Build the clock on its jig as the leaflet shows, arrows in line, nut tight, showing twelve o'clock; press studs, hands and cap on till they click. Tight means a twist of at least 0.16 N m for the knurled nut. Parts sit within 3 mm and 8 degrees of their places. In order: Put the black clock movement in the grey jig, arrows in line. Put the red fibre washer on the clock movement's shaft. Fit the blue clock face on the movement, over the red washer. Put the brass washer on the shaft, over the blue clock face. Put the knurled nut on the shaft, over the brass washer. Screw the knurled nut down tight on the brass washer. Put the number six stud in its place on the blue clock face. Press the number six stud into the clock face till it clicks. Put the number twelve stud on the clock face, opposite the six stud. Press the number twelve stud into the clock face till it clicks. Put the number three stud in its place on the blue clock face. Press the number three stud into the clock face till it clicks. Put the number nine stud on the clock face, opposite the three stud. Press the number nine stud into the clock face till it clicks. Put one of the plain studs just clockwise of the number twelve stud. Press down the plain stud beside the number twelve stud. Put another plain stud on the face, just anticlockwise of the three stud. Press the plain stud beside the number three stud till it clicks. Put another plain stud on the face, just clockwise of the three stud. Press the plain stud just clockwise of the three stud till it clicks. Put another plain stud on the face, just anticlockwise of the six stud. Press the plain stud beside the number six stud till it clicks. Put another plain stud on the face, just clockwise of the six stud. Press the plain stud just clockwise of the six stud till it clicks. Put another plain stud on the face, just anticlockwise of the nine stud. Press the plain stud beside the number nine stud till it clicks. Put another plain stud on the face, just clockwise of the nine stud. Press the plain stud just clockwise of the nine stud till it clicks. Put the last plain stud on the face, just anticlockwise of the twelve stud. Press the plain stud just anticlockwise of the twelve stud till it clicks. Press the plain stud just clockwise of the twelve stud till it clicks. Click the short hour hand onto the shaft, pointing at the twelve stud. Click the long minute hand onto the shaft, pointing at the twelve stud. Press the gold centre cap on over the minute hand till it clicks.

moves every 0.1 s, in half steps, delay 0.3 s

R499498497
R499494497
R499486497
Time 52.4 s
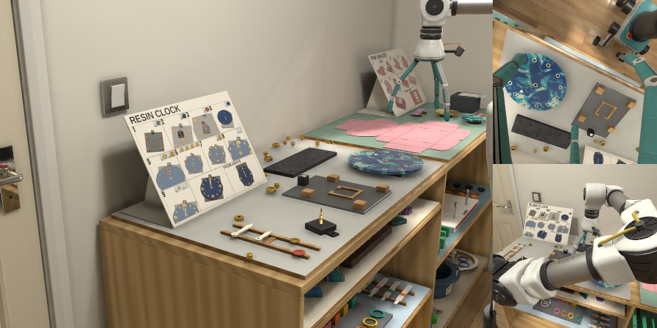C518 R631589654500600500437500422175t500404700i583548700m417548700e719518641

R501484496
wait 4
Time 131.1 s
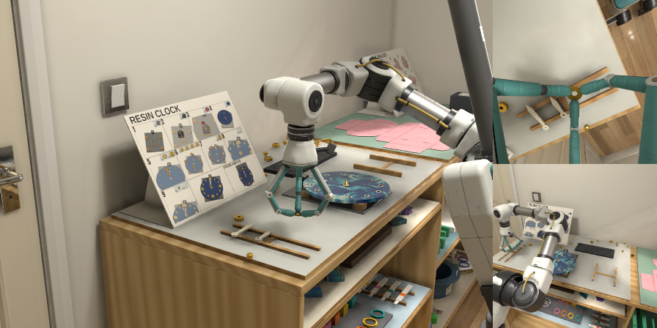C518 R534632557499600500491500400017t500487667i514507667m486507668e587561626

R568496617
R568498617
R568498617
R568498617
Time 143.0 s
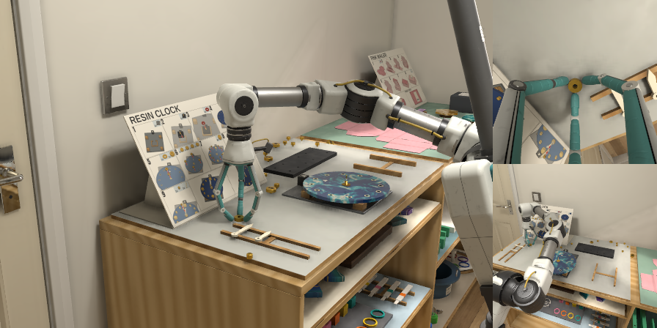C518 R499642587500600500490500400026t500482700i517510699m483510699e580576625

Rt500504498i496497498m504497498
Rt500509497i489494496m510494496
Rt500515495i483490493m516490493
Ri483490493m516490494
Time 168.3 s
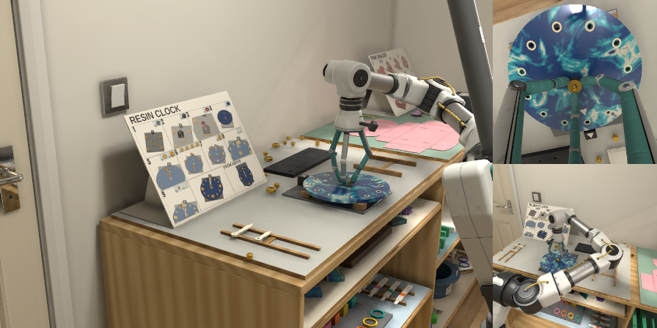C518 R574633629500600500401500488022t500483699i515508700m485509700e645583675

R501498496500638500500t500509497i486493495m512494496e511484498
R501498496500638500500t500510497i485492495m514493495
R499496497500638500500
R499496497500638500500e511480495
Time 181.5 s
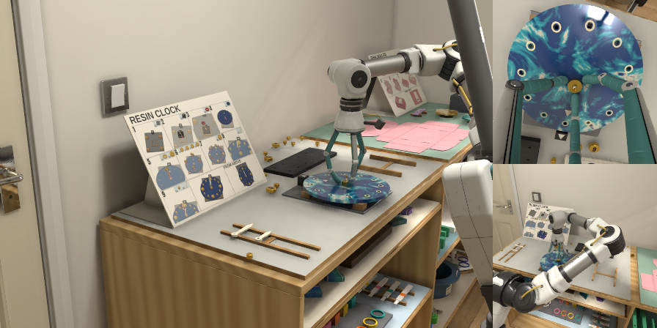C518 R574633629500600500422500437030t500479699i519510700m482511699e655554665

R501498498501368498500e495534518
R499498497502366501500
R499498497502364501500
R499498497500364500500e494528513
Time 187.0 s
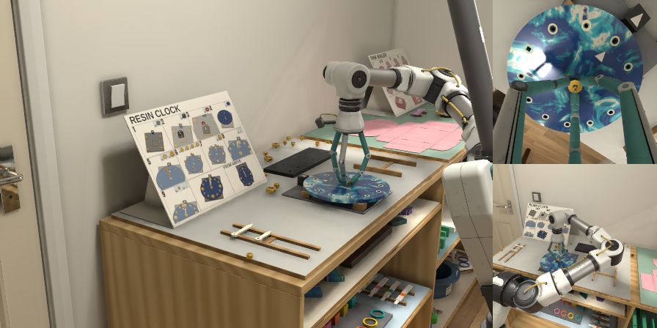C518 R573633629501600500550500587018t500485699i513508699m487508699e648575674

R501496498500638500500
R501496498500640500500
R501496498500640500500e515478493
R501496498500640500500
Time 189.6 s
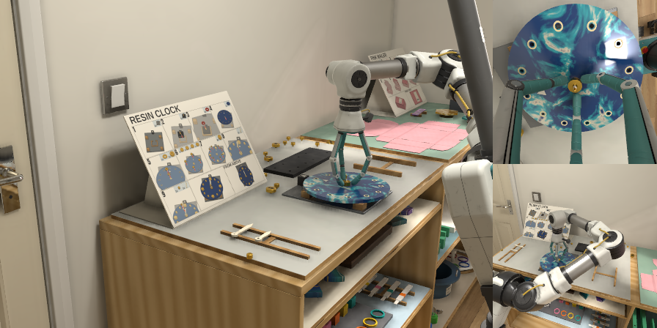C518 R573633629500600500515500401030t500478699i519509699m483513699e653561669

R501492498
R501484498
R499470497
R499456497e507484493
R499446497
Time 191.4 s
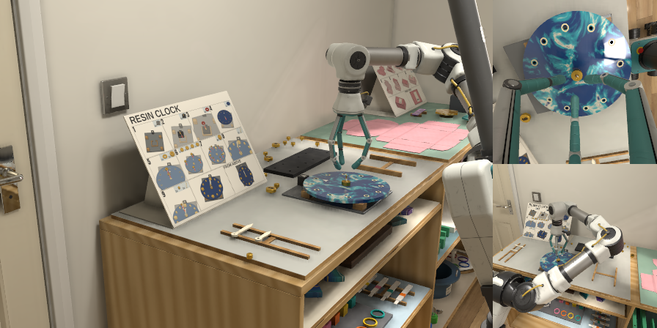C518 R571621629500600500518500402038t500474699i522513699m478513699e652557666

R395514508502452501500e413514481
R394514509502452501500e409516476
R396516511502450501500
R396516511502450501500
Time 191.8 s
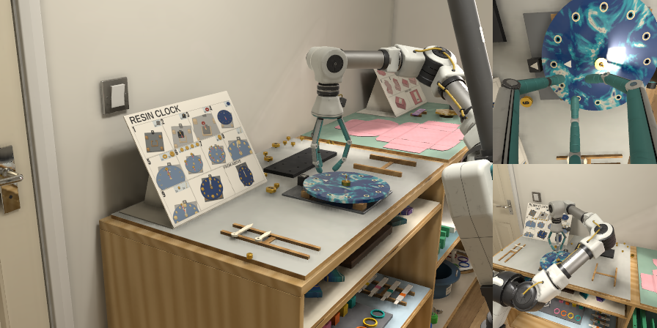C518 R556624631500600499541499409040t500474699i523513699m477513699e638558664

R397518509501450503500
R399522508501452503500
R412532508501460503500
R433538505502468501500
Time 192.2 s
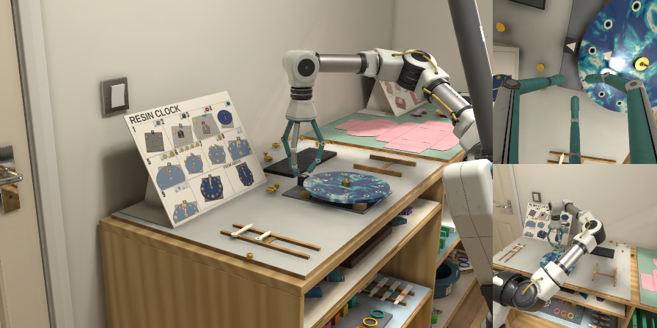C518 R539627633501600499565499424040t500474699i523513699m477513699e624561660

R460530502502480501500
R481516499
R494504498
hold
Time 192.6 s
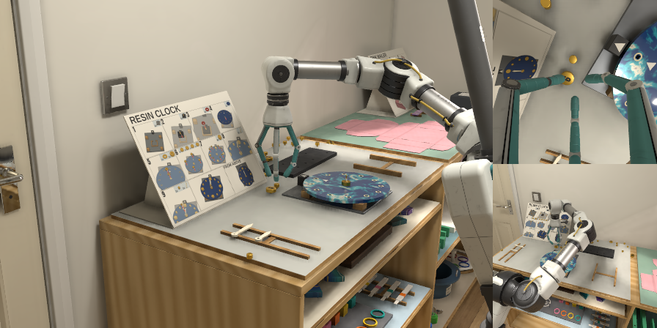C518 R524632635501600499581499441040t500474699i523513699m477513699e611566655

hold
hold
R499498497500490500500
R499498497500480500500
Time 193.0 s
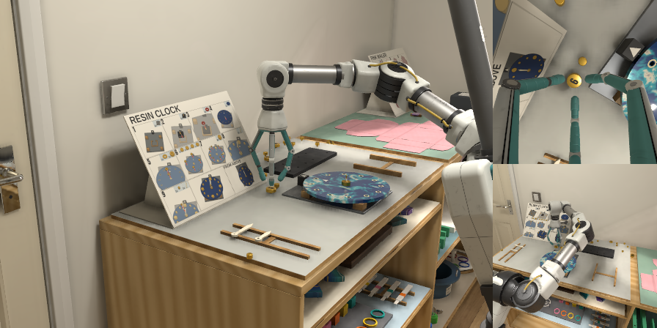C518 R522634635500600500584500445040t500474699i523513699m477513699e609568655

R499498497500466500500
R502498497502458501500
R502496497502452501500
R502496497500450500500
R499496497500450500500
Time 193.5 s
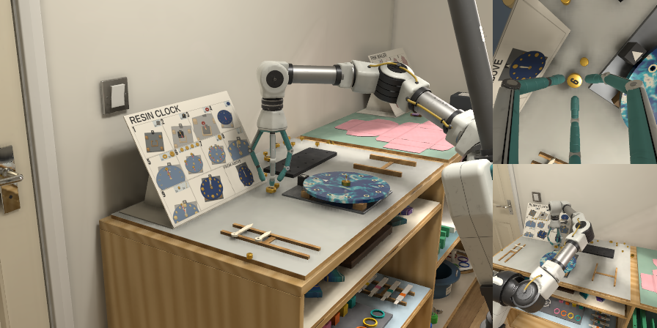C518 R521634635500600499588499453040t500474699i523513699m477513699e609568655

R499498497500450500500
R499498497500450500500
R501496498500450500500
R501496498500450500500e497504501
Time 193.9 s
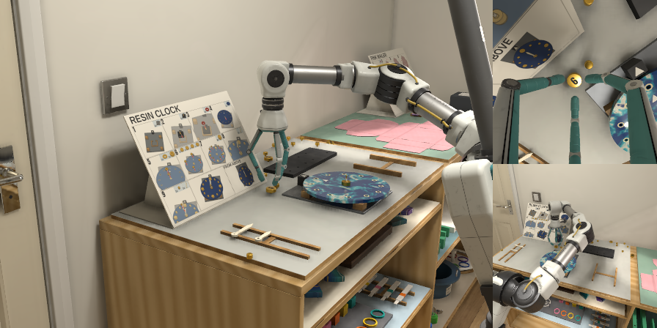C518 R522634635500600500598500478040t500474699i523513699m477513699e609569655

R501496498500450500500
R501496496500450500500
R501498496500450500500
R499498497502450501500
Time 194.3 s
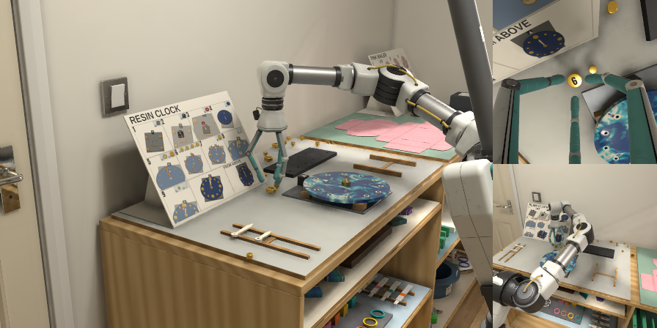C518 R522634635500600499600500506040t500474699i523513699m477513699e608570656

R501498498502450501500
R501496498500450500500
R502496497500450500500
R499496497500450500500
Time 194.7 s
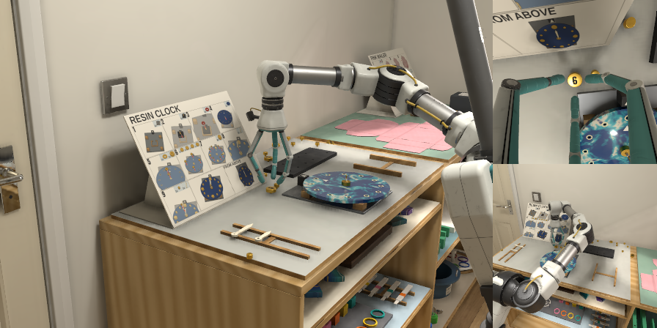C518 R521634635500600499594500534040t500474699i523513699m477513699e608570656

R499498497500450500500
R501498498500450500500
R502498497500450500500
R501498496500448500500
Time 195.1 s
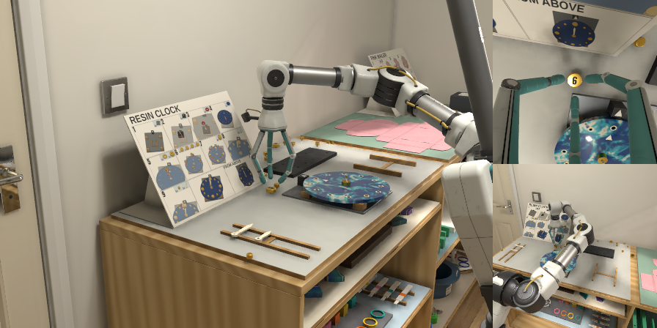C518 R522634635500600500581500559040t500474699i523513699m477513699e608571656

R501496496500448500500
R499498497500450500500
R501496498500450500500
R501496498502450501500
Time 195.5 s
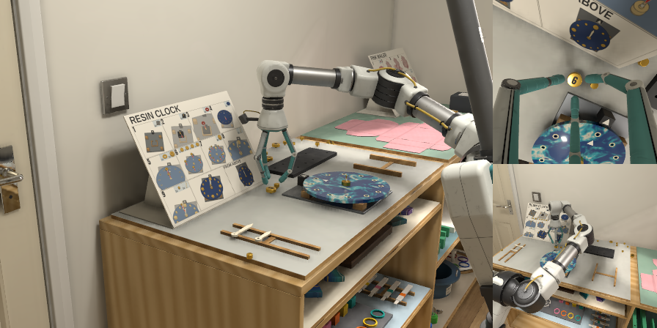C518 R522634635500600499561501579040t500474699i523513699m477513699e608573656

R501496498502450501500e500500500
R499498497500450500500
R499498497500450500500
R499498497500450500500
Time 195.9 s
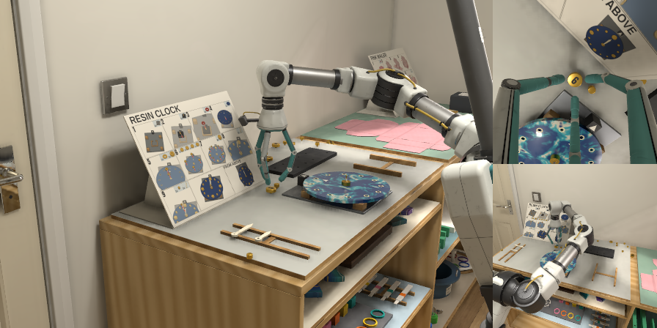C518 R522633635500600499536501593040t500474699i523513699m477513699e608574657

R502498497500450500500
R502496497500450500500
R502496497500450500500
R499498497500450500500
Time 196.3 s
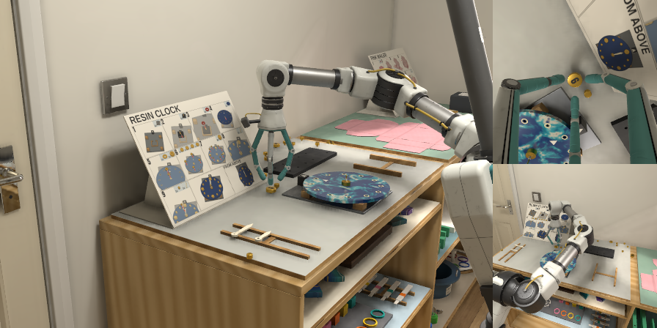C518 R521633635500600499508501600040t500474699i523513699m477513699e608573657

R499498497500450500500
R499498497502450501500
R499498497502450501500
R502498497503450499500
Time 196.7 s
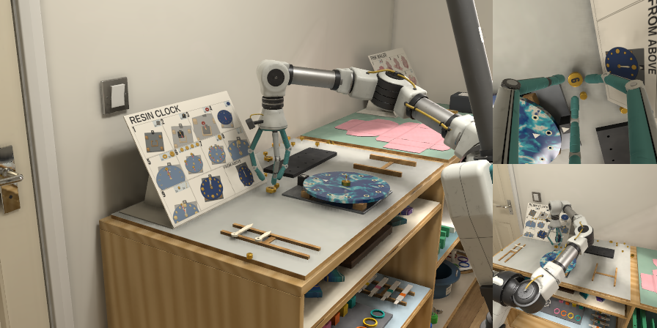C518 R522633635500600499480501598040t500474699i523513699m477513699e607574657

R502498497501448498500
R501498496500448500500
R499496497500450500500
R499496497500450500500
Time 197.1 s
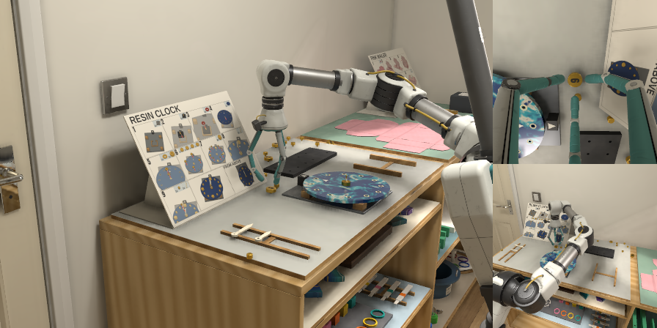C518 R521633635500600500453500588040t500474699i523513699m477513699e607575657

R501498498500450500500
R499498497500450500500
R501500498500450500500
R499500497500450500500
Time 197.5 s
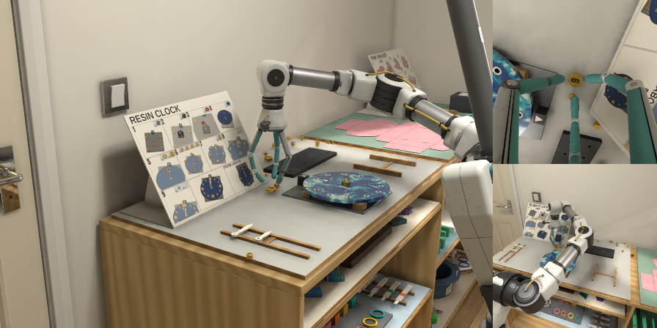C518 R522633635500600500430500571040t500474699i523513699m477513699e607576657

R501500496500450500500
R501500496500452500500e498502499
R502502497502456501500
R501500498502470501500
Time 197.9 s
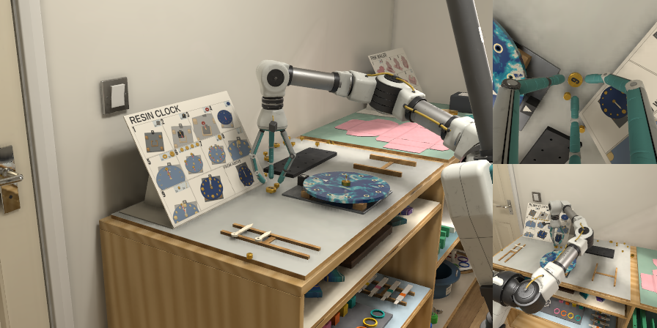C518 R522633635500600499413500549040t500474699i523513699m477513699e607577657

hold
R499500497
hold
hold
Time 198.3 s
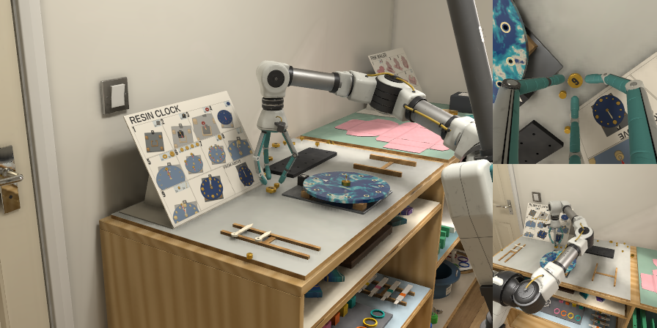C518 R522634635500600500403500526040t500474699i523513699m477513699e607577657

hold
R501512496501500498500
R501526496
R501536496
R502534497
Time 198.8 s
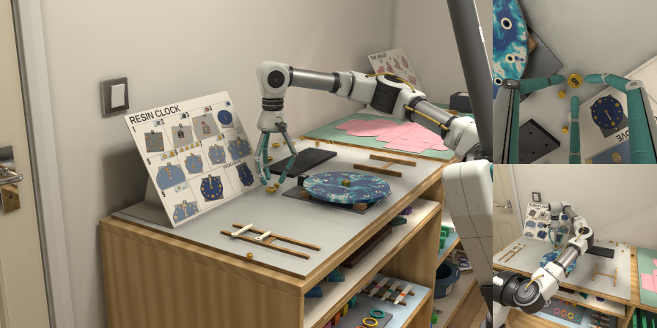C518 R521634635500600500403500523040t500474699i523513699m477513699e607577657

hold
R501510498
R499502497
hold
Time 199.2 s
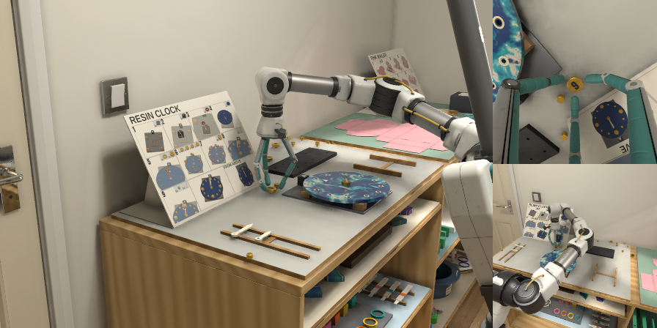C518 R522639635501600500403501523040t500474699i523513699m477513699e607579658

hold
hold
Rt500504500i496498500m504498500
hold
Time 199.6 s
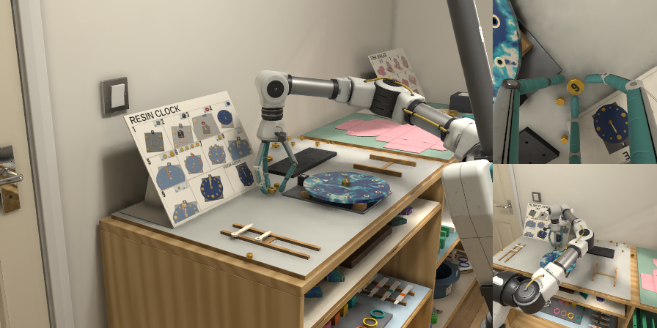C518 R522641635501600500403500523040t500474699i523513699m477513699e607580658

Rt500504500i496498500m504498500
Rt500504500i497497500m504498500
Rt500504500i497497500m504498500
Rt500504500i497498500m504498500
Rt500501500i499500500m501499500
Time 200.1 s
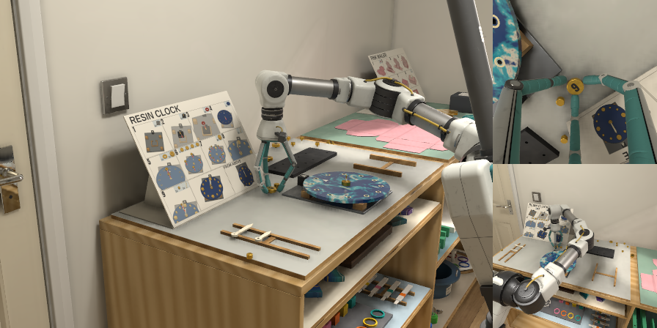C518 R522641635501600500403500523031t500478699i518511699m481511699e607580658

Rt500504499i493497498m506496498
Rt500508497i488493495m512493495
Rt500510497i486492495m514492495
R499488497
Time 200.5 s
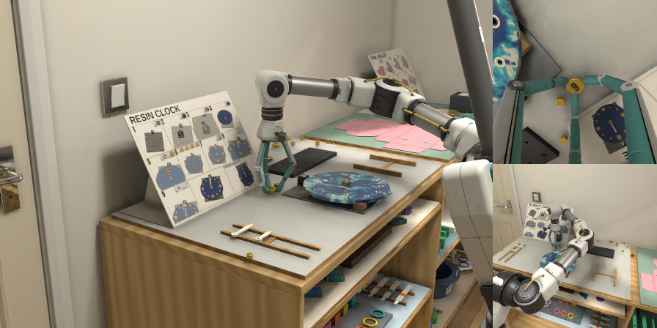C518 R522641635500600500403500523027t500480699i518510700m483510700e607580658

R499472497t500509497
R502442497
R505412496
R526398491
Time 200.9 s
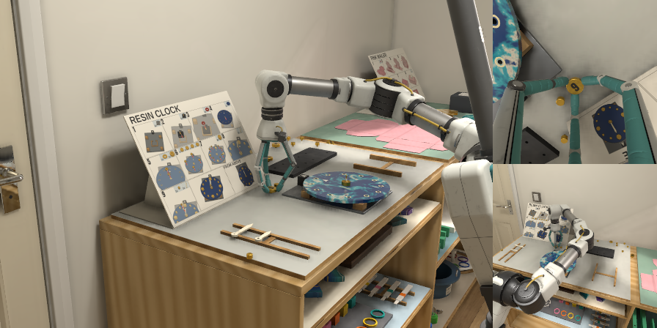C518 R521640635501600500403501523025t500482699i516509699m484509699e607580658

R557404481
R591428470500502500500
R616458466e580482543
R628478462500504500500
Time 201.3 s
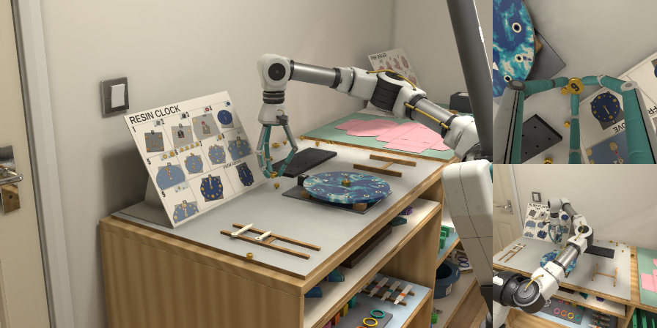C518 R523627634500600500403500523025t500482698i516510699m484510699e607575656

R634492461
R636496458
R636498458499502497500
R636498458498502496500e588508534
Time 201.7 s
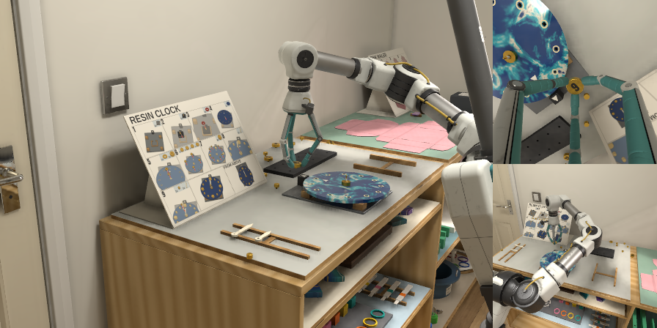C518 R541620630499600501403499525025t500482698i516510699m484510699e619570662

R638500459498504496500e587506529
R636500458e588504524
R635500459e589508522
R624510461499502497500e580512518
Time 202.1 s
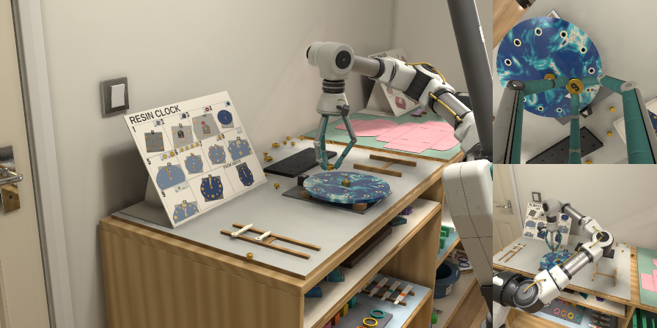C518 R563620623499600501403499526025t500482698i516510699m484510699e633571669

R609524466e571520517
R581540474499502497500e555528516
R552554480e539532514
R527552489
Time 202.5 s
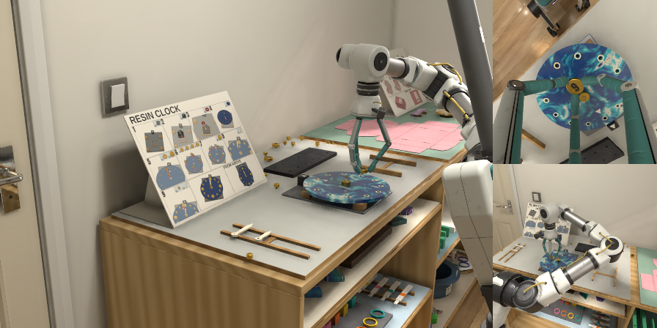C518 R584621617500600501404500527025t500482698i516510699m484510699e648571672

R512534494
hold
hold
hold
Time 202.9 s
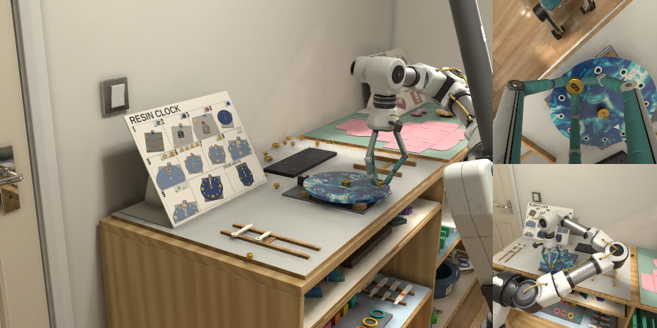C518 R593629615501600500404500528025t500482698i516510699m484510699e654575674

Ri488492496m514493495
R499500497
R498504499500504500500
R498508499500506500500
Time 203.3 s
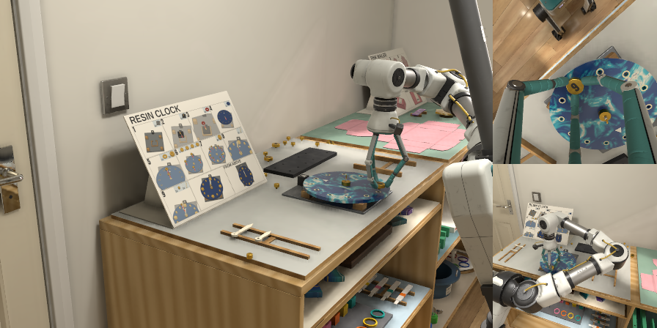C518 R594630615501600500404501528025t500482698i516510699m484510699e655576675

R500510500
R501510498
R501510498500502500500i486493495
R499510497
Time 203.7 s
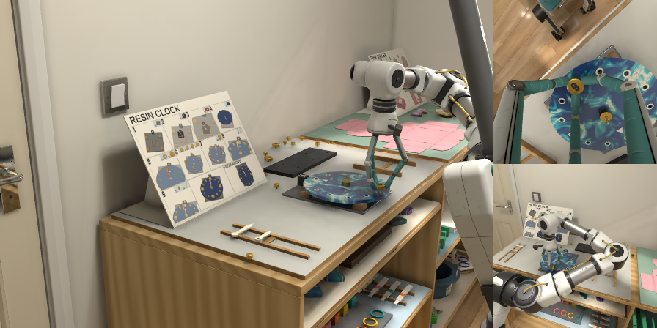C518 R593631615501600500405501530025t500482698i517509699m485510699e655576675

hold
hold
hold
hold
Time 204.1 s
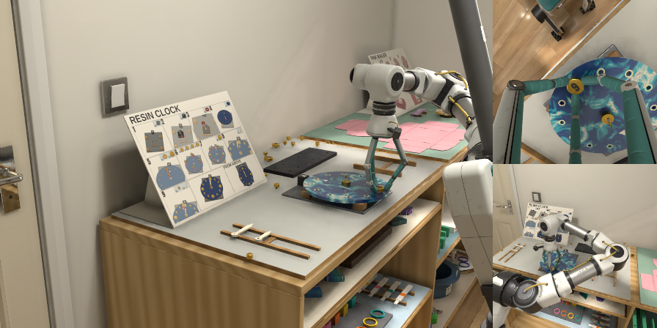C518 R593633615501600500405501531025t500482698i517509699m485510699e655577675

R499500497
hold
R501502498
R503500499500498500500
R504500501
R503500502
hold
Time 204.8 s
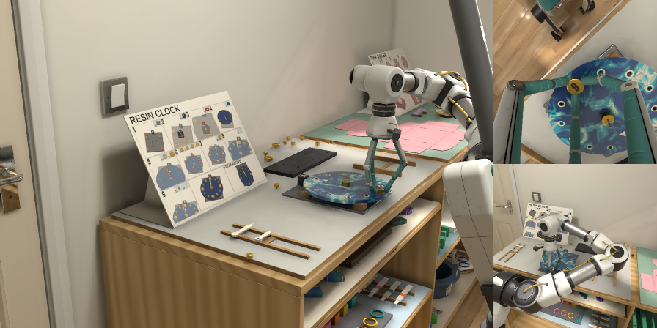C518 R593634615501600500405501531024t500482698i517509699m485510699e655578675

Rt500508498m512491495
hold
hold
R501498496
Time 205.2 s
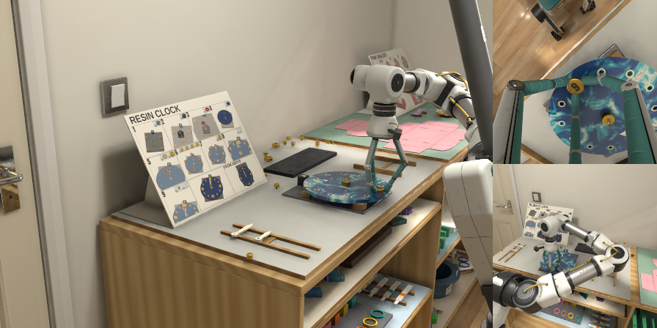C518 R594634616501600500405501530024t500482698i517509699m485510699e656578675

R499496494
hold
hold
Rm513493496
hold
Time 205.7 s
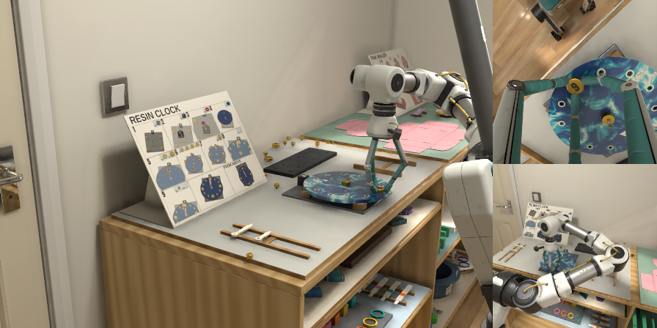C518 R594634615501600500405501530024t500482699i517509699m484509699e656578675

hold
Rt500504499i493496498m507496498
Rt500499500i500500501m500499500
Ri501501500m499500500
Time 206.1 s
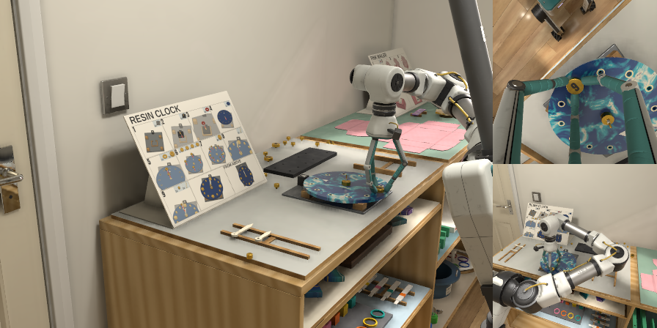C518 R593634615501600500405501530025t500482699i516509699m484509699e655578675

Rt500499500i501501500m499501500
Rt500498500i502501500m499501500
Ri501501500
hold
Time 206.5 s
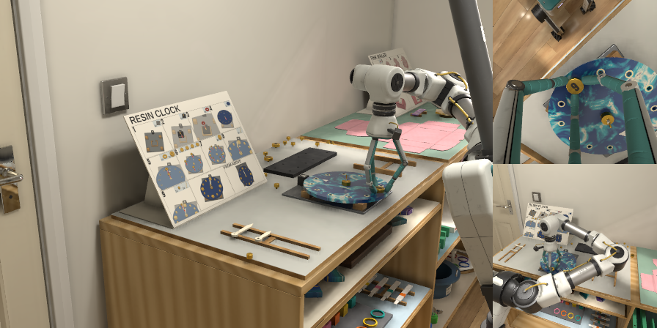C518 R593633615501600500405501530027t500480699i518510700m483510699e655578675

Rt500499500i501501500m498501500
hold
R499496497t500499500i501500500
R497488498i501500500
R493474500t500499501m499500500
R483474503
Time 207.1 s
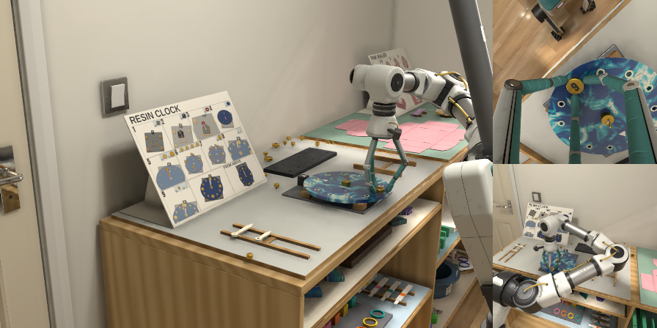C518 R593633615501600500405501530033t500477699i520512699m480512699e655578675

R471484507502500501500
R468502507
R477512506e499508504
R489516502
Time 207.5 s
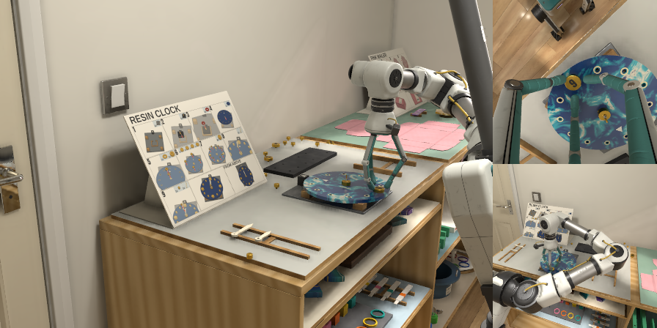C518 R592630616501600500405501530035t500476700i520512699m479512699e654577675

R498518499
R498522499t500501500
R498520499501500503500
R497510498
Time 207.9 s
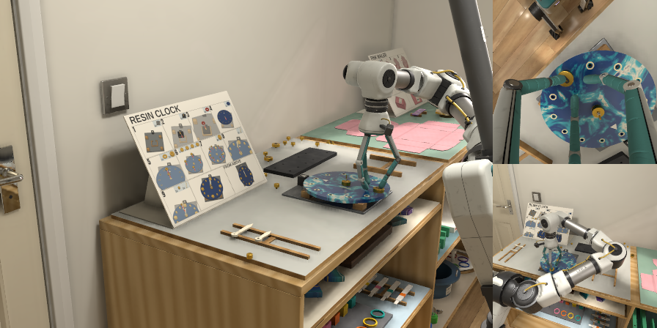C518 R589631617501600500405501530035t500475699i520512699m479512699e652577675

R496494499
R508474496
R530450489t500501501
R540442484e537476496
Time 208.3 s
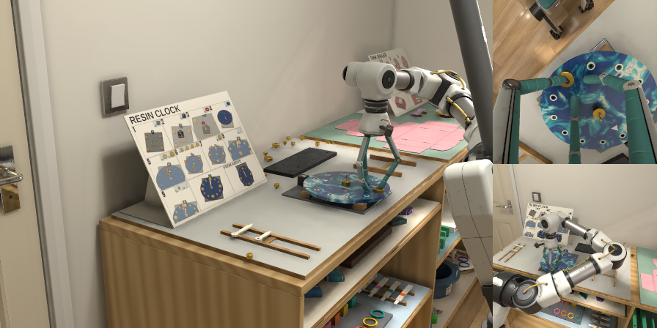C518 R589632617501600500405501530035t500476699i520512699m479512699e652577675

R532456486e527482497
hold
hold
hold
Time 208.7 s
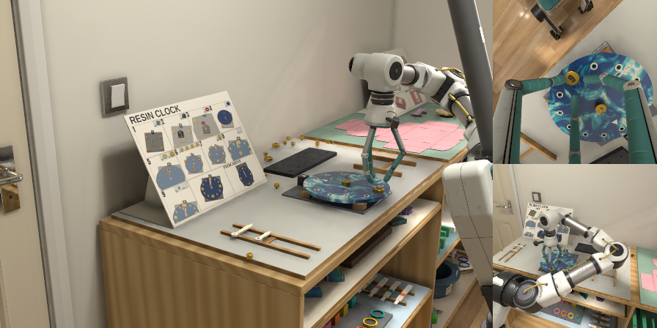C518 R592625616500600500405500530035t500476700i520512699m479512699e654575674

hold
R501486498
R501476498
R499476497
